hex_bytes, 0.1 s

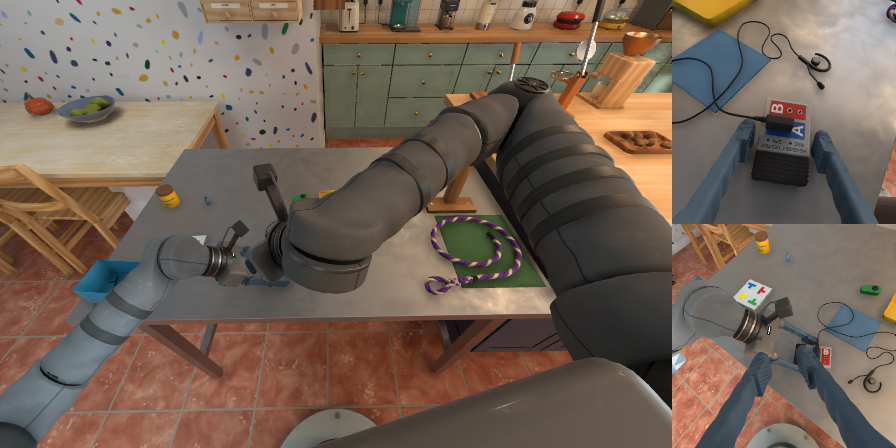R -130 368 279, -50 70 50, 71 0 71, 30. L -150 582 373, 64 69 34, 47 0 -88, 66. Camera 606, 0 74 68, 100 0 0

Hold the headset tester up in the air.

800800800800800800C1E8008008008078007F9CB3
